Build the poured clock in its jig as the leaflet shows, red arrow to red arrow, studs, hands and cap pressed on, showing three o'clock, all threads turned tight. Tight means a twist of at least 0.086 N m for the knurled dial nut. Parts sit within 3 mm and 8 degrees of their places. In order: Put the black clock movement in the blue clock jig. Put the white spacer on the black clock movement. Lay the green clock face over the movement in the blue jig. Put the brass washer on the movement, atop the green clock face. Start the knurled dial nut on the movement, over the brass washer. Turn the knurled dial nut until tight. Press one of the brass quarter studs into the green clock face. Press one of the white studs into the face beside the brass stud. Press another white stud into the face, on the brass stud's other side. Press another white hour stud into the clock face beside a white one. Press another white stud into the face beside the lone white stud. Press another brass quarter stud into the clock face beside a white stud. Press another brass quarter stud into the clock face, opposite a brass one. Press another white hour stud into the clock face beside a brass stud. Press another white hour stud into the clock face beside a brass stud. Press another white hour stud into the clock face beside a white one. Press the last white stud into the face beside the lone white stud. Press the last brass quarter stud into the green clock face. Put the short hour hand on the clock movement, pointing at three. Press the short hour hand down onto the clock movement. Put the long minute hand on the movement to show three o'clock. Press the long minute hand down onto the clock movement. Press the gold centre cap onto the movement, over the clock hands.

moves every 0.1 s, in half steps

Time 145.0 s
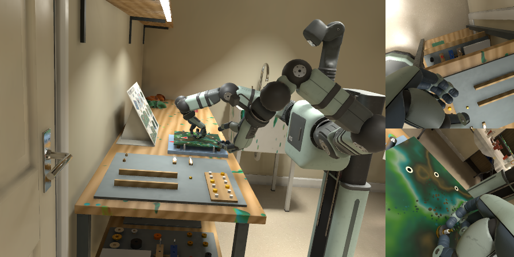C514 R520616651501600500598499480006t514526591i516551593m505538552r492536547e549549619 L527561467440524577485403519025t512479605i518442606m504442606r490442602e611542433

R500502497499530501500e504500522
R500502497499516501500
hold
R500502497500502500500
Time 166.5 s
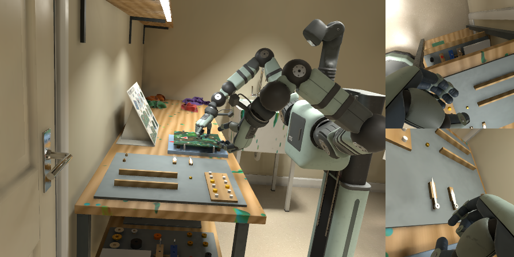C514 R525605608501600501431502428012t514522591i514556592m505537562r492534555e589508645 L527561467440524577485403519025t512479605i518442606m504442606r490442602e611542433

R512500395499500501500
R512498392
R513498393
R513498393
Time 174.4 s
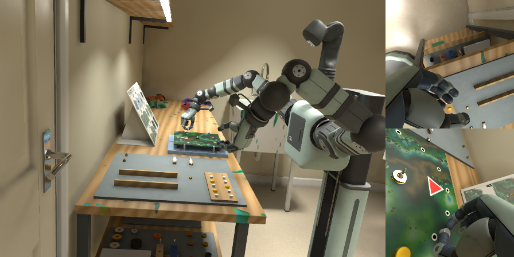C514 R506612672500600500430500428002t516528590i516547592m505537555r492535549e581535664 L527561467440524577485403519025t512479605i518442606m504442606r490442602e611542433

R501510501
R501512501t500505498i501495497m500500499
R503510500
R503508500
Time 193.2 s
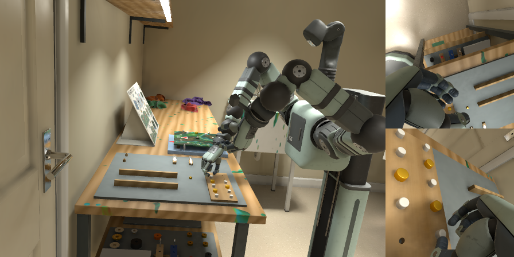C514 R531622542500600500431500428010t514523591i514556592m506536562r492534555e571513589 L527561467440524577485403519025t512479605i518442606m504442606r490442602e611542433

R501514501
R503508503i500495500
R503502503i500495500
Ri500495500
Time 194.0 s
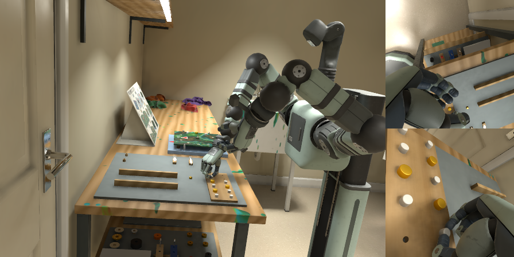C514 R531624542500600500431500428002t515527590i516548591m506536561r492534555e570514588 L527561467440524577485403519025t512479605i518442606m504442606r490442602e611542433

hold
R501498501t500506498i501494497m500500497
R501488501m500500497r500500498
R501476501r500500498
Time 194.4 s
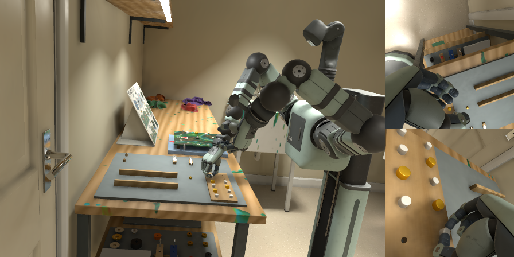C514 R531622542500600500431500428001t514527590i516547591m506536558r492534552e570513588 L527561467440524577485403519025t512479605i518442606m504442606r490442602e611542433

R503456503i501493497m500500497r500500498
R502440507r500500498
R494432530
R487434556m500500498r500500498
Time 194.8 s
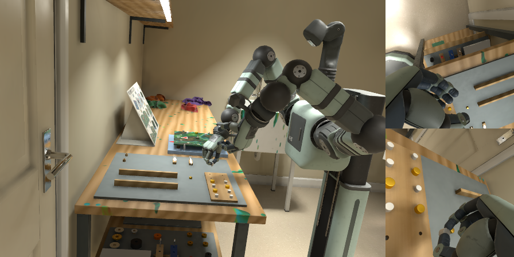C514 R530609547500600500431500428001t514527590i516547592m506536555r492534550e577506594 L527561466440524577485403519025t512479605i518442606m504442606r490442602e611542433

R480456582
R474478598
R473494605t501506498m500501499r500501499
R473498605
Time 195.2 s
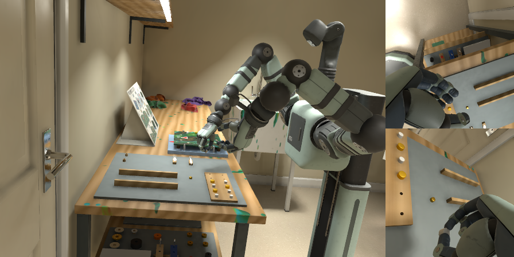C514 R524605567500600500431500428002t514527590i516547592m506537553r492535548e579503610 L527561467440524577485403519025t512479605i518442606m504442606r490442602e611542433

R474500603
R474498603
R473498605501500501500r500501499
R473498605
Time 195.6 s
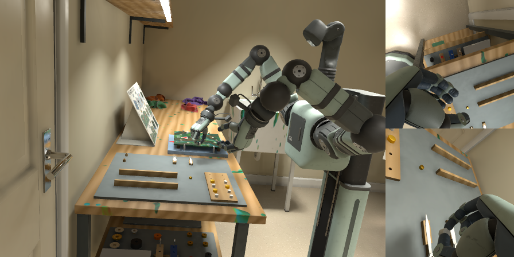C514 R518605590500600500431500428002t515527590i516547592m506537553r492536547e579505625 L527561467440524577485403519025t512479605i518442606m504442606r490442602e611542433

R474500603
R474500603
R473500605
R474500603
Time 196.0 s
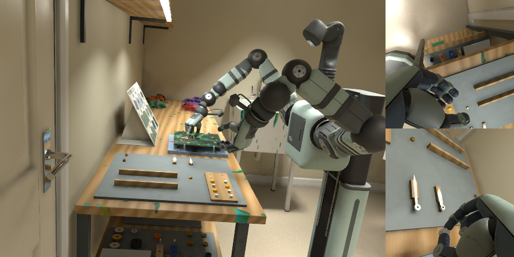C514 R511605612500600500431500428002t515527590i516547592m506537553r492536547e580509637 L527561467440524577485403519025t512479605i518442606m504442606r490442602e611542433

R474498603
R472498602
R472500602
R474500603
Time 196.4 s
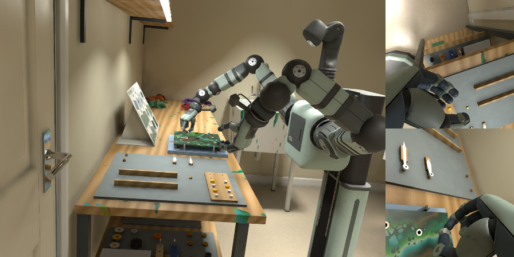C514 R505605635500600500431500428002t515527590i516547592m506537553r492536547e579516646 L527561467440524577485403519025t512479605i518442606m504442606r490442602e611542433

R474500603
R474502600
R475506590
R480512579
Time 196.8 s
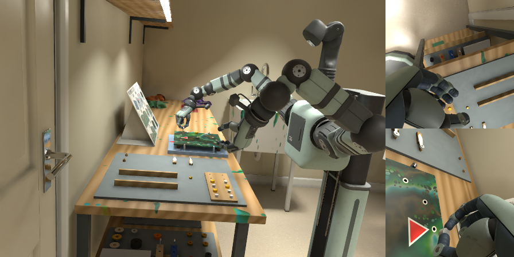C514 R499606656500600500431500428002t515527590i516547592m506537553r492536547e576527655 L527561467440524577485403519025t512479605i518442606m504442606r490442602e611542433

R487522556
R493528534
R497518516
R502506504
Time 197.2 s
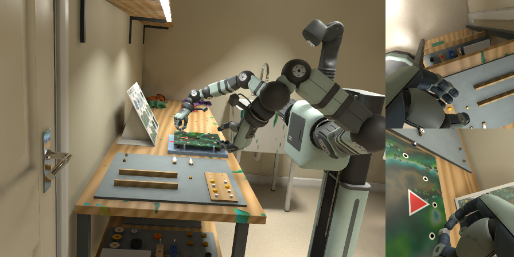C514 R497611663500600500431500428002t515527590i516547592m506537553r492536547e574536658 L527561467440524577485403519025t512479605i518442606m504442606r490442602e611542433

hold
hold
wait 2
R501498499
R501498496
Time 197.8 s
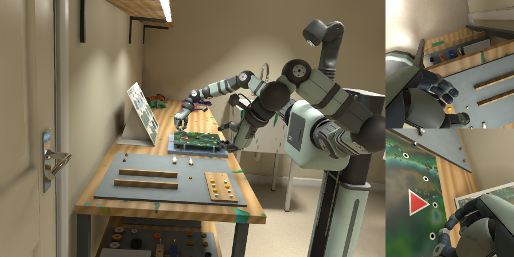C514 R497611663500600500431500428002t515527590i516547592m506537553r492536547e574536658 L527561467440524577485403519025t512479605i518442606m504442606r490442602e611542433

hold
hold
hold
R504506501499500501500
R506514503
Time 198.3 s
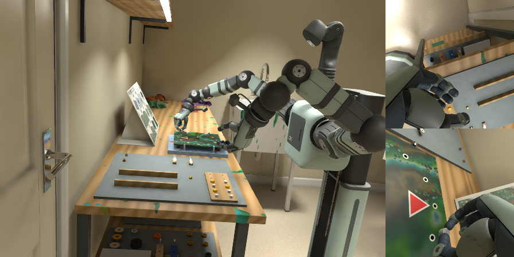C514 R497611662499600500431499428002t515527590i516547592m506537553r492536547e574536658 L527561467440524577485403519025t512479605i518442606m504442606r490442602e611542433

R504516501499500501500
R501512501
R501508501
R503506500
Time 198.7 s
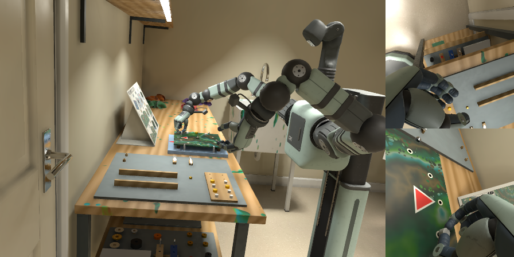C514 R497614663499600499431498428002t515527590i516547592m506537553r492536547e573538659 L527561467440524577485403519025t512479605i518442606m504442606r490442602e611542433

hold
hold
R503502500
hold
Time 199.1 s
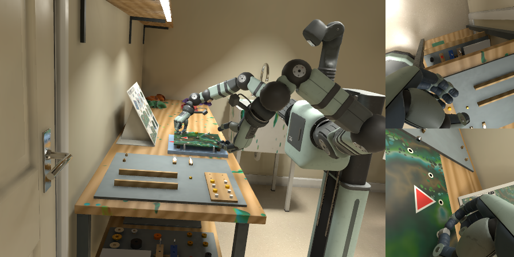C514 R497615663499600499431498428002t515527590i516547592m506537553r492536547e573538659 L527561467440524577485403519025t512479605i518442606m504442606r490442602e611542433

Rt501508497i501491494
R503502500t502515493i503485489m500500501r500500501
R503504500t503522487i505480483
R503508500
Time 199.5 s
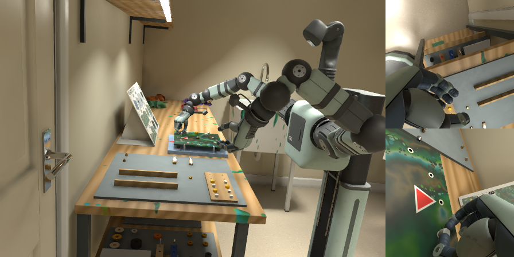C514 R497615663499600499431498428002t514527590i515547592m506537554r492536548e573538659 L527561467440524577485403519025t512479605i518442606m504442606r490442602e611542433

R503512500t504523486i505479482m500501499
R504516501r500500499
R504520501
hold
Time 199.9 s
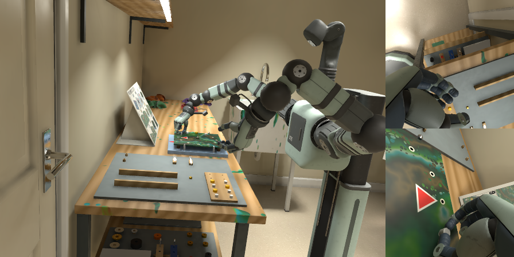C514 R497616663498600499431498428002t514528590i516547592m506538553r492536547e573539659 L527561467440524577485403519025t512479605i518442606m504442606r490442602e611542433

hold
R503506500
R503500500
hold
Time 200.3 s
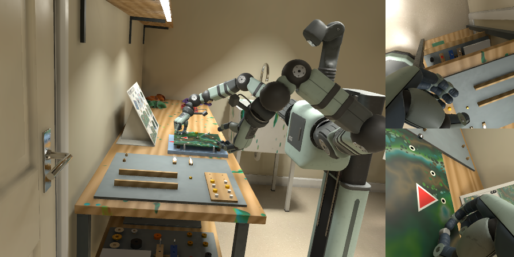C514 R497616663499600499431498428002t514528590i516547592m506538553r492536547e573539659 L527561467440524577485403519025t512479605i518442606m504442606r490442602e611542433

R503500500
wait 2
R503498500t502512494i502488492
Rt500500499i500499500
R503496500t500499500i500501500
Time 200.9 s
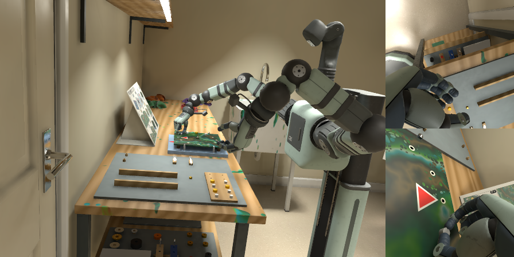C514 R497616663499600499431499428002t515528590i516547592m506538553r492536547e573539659 L527561467440524577485403519025t512479605i518442606m504442606r490442602e611542433

R504490498t500499500
R505470491t500499500i500501499
R509452478
R520450448t500497500i499505500m500499504r500499504
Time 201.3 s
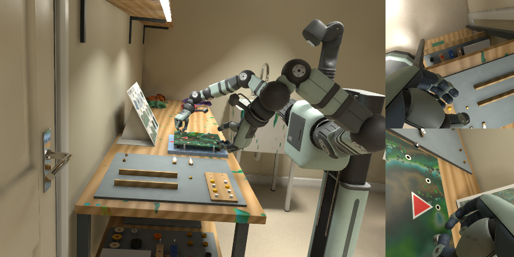C514 R498611661499600499431498428004t514526590i516548591m506538553r492536547e575534658 L527561467440524577485403520025t512479605i518442606m504442606r490442602e611542433

R530460419t500494501i499508500m500498506r500498505
R536474403t500496500i499507500m500498506r500498506e522432466
R539490400t500499500m500500505r500499505
R539498400m500500504
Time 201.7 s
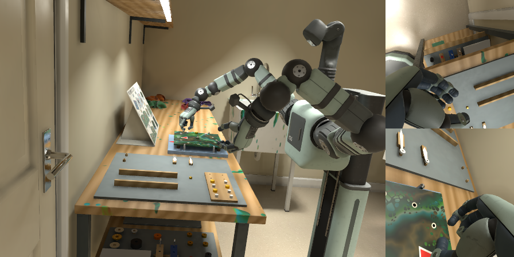C514 R505605641498600499431498428011t514522590i515556591m506536560r492534553e580519651 L527561467440524577485403519025t512479605i518442606m504442606r490442602e611542433

R538500399
R537498396r500500501
R537498396
R539500398
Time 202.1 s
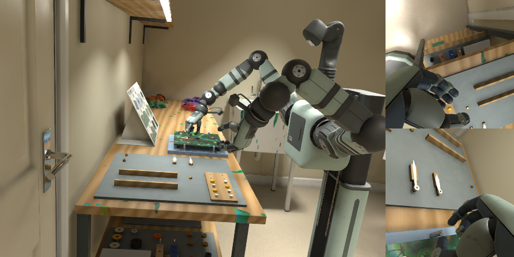C514 R513605618499600500431499428011t514523590i515557591m506536562r492534555e582510641 L527561467440524577485403519025t512479605i518442606m504442606r490442602e611542433

R539500398
R538498399
R538498399
R540500399
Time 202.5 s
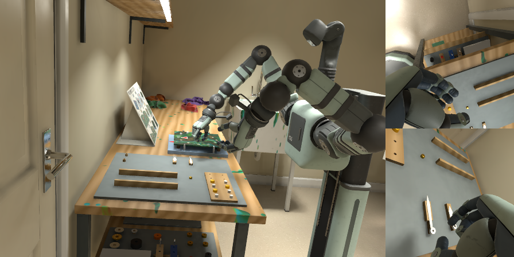C514 R522605595499600500431499428011t514523590i515557591m506536562r492534555e582504630 L527561467440524577485403519025t512479605i518442606m504442606r490442602e611542433

R539500398
R538498399
R538498399
R539498398500500497500
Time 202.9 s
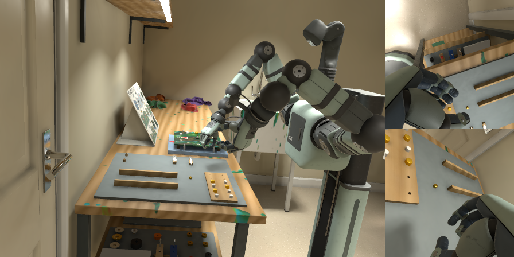C514 R530605573499600500431499428011t514523590i515557591m506536562r492534555e582501614 L527561467440524577485403519025t512479605i518442606m504442606r490442602e611542433

R540498399
R539500400
R539502400
R536510403e502512435
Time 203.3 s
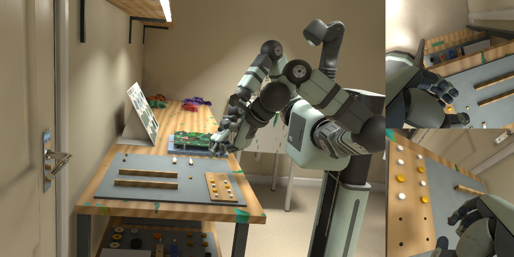C514 R538605550500600500431500428011t514523590i515557591m506536562r492534555e585500596 L527561467440524577485403519025t512479605i518442606m504442606r490442602e611542433

R533522413e478522459
R525536436e458534475
R516546458e450540481
R512552475e455542478
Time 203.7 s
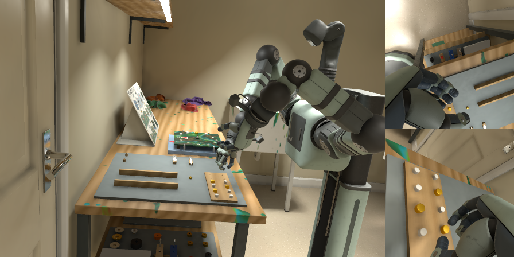C514 R544613535500600500431500428011t514523590i515557591m506536562r492534555e578506589 L527561467440524577485403519025t512479605i518442606m504442606r490442602e611542433

R506550487
R504530496
R503508503
hold
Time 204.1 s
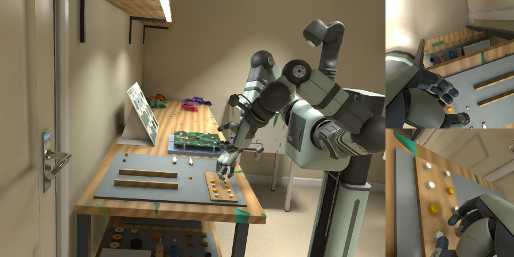C514 R544620533500600500431500428011t514523590i515557591m506536562r492534555e574511586 L527561466440524577485403519025t512479605i518442606m504442606r490442602e611542433

hold
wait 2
R500500503
hold
hold
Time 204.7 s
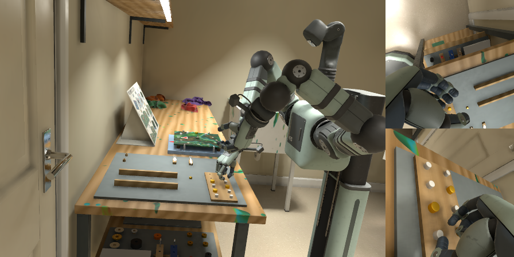C514 R544620533500600500431500428011t514523590i515557591m506536562r492534555e574511586 L527561467440524577485403519025t512479605i518442606m504442606r490442602e611542433

hold
R503506503
R503514503t500501500i500498500e482516502
R501516501t500505500i500495500e479518502
R499512501
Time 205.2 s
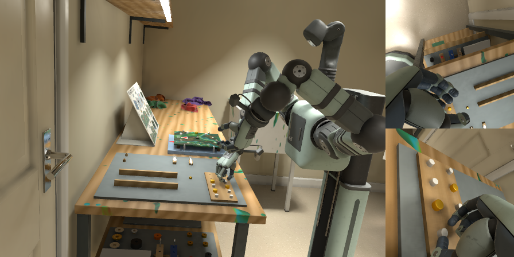C514 R544622533500600500431500428008t514524590i515555592m506536562r492534555e571513586 L527561467440524577485403519025t512479605i518442606m504442606r490442602e611542433

R500506503i500495500
Ri500495500
Rt500501500i500495500
Rt500502500i500495500
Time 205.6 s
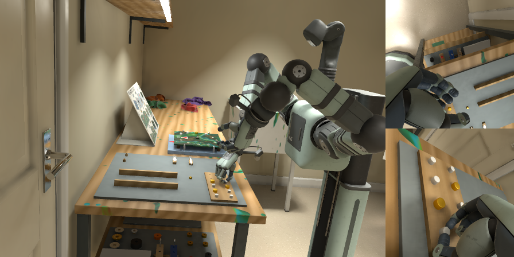C514 R544623533500600500431500428002t514527591i515549592m506536562r492534555e571514586 L527561467440524577485403519025t512479605i518442606m504442606r490442602e611542433

R501500501t500499499i500499499
Rt501502498i501497497m500500498r500500498
Rt501505497i501495496m500500497
Rr500500497
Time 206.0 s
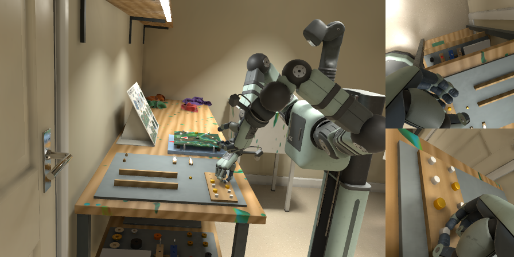C514 R544623533500600500431500428002t515527590i516548591m506536561r492534554e571514586 L527561467440524577485403519025t512479605i518442606m504442606r490442602e611542433

R503496503t501506498i501494498m500500497
R503488503m500500497r500500498
R501474501r500500498
R501454501m500500497r500500498
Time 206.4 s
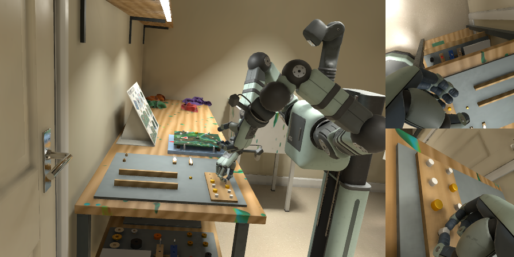C514 R544621533500600500431500428001t515528590i515547592m506536557r492534551e572512587 L527561467440524577485403519025t512479605i518442606m504442606r490442602e611542433

R503436508
R502430537m500500497r500500498
R499436569
R498460595
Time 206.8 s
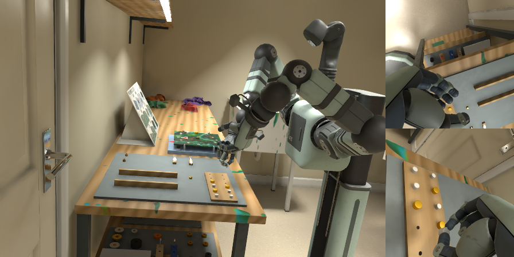C514 R544607541500600500431500428001t515528590i515547592m506536554r492534549e580503599 L527561466440524577485403519025t512479605i518442606m504442606r490442602e611542433

R497484608m500501499r500501499
R497496611
R497498611
R498498612m500501500r500501499
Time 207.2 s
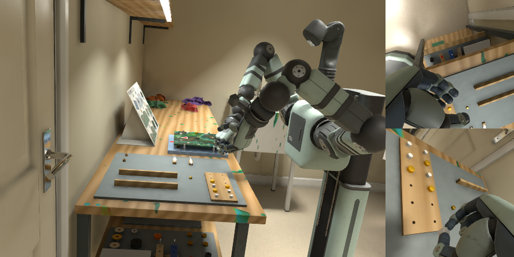C514 R543605565500600499431500428002t515528590i515547592m506537553r492535548e583502622 L527561467440524577485403519025t512479605i518442606m504442606r490442602e611542433

R498500612
R498500612
R498500612
R498500612
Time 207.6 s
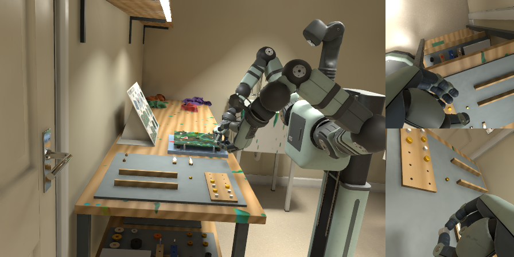C514 R542605589500600499431499428002t515528590i515547592m506538553r492535547e592507646 L527561467440524577485403519025t512479605i518442606m504442606r490442602e611542433

R498500606
R498498579
R502502548501500499500e515486489
R502502537e487442416
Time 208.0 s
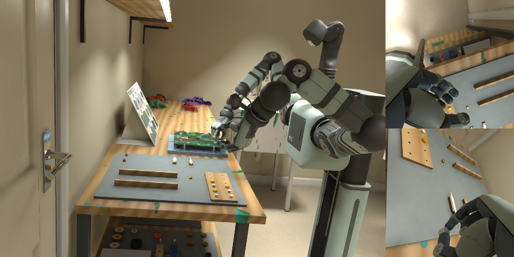C514 R542605606500600499431499428002t515528590i515547592m506538553r492535547e601509654 L527561467440524577485403520025t512479605i518442606m504442606r490442602e611542433

R499498534503500500500e483446414
R499496534e494478459
R501498541e498494490
R500500568e497496494
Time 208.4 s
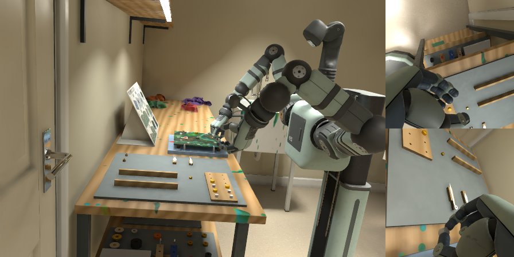C514 R541605614501600500431500428002t515528590i515547592m506538553r492535547e600502643 L527561466440524577485403519025t512479605i518442606m504442606r490442602e611542433

R499500594e488500492
R498500606e478504494
R497500611e467512500
R498500612e464520507
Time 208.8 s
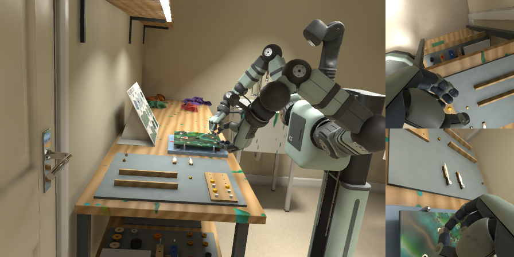C514 R540605636500600500431500428002t515528590i515547592m506538553r492535547e596503642 L527561467440524577485403519025t512479605i518442606m504442606r490442602e611542433

R500502610e461528516
R499506602e465536527
R500514592e479540541
R500524568
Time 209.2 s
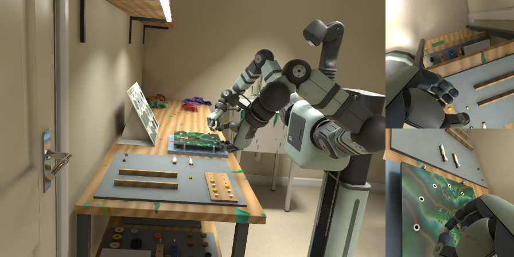C514 R540607659500600500431500428002t515528590i515547592m506538553r492535547e589510648 L527561467440524577485403519025t512479605i518442606m504442606r490442602e611542433

R501530544
R502522521
R500508506
R500500500501500501500
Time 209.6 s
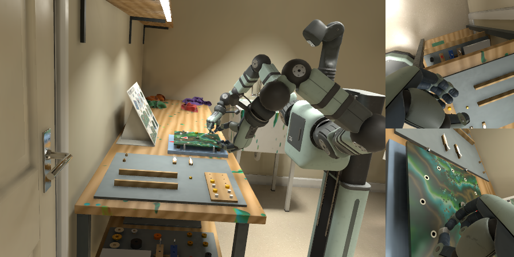C514 R540611665500600500431500428002t515528590i515547592m506538553r492535547e588515653 L527561467440524577485403519025t512479605i518442606m504442606r490442602e611542433

hold
Ri501493496r499501499
R501504499
R501510496499500501500
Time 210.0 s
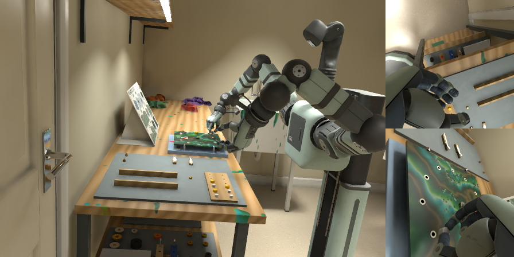C514 R540612665500600500431500428002t515528590i515547592m506538553r491536547e588515653 L527561467440524577485403519025t512479605i518442606m504442606r490442602e611542433

R501512496
R501512499
R501510499
R501508499
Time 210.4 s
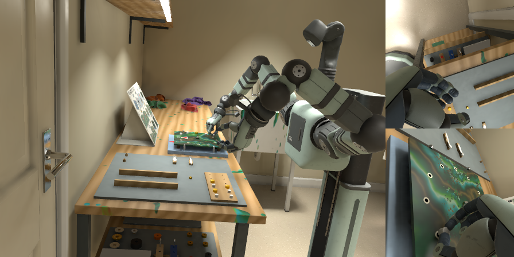C514 R540614664499600500431499428002t515527590i515547591m506538553r491536546e587517654 L527561467440524577485403519025t512479605i518442606m504442606r490442602e611542433

R501506499
hold
hold
hold
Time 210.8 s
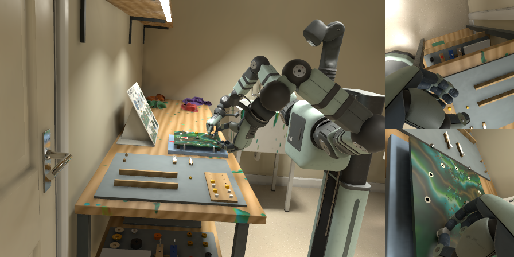C514 R540615664499600500431499428002t515527590i515547591m506538553r491536546e587517654 L527561467440524577485403519025t512479605i518442606m504442606r490442602e610542433

R501504499t501512495i502489493m500500501r500499501
R501508499t502519490i504483487
R501514499t503523487i505481484
R501516499
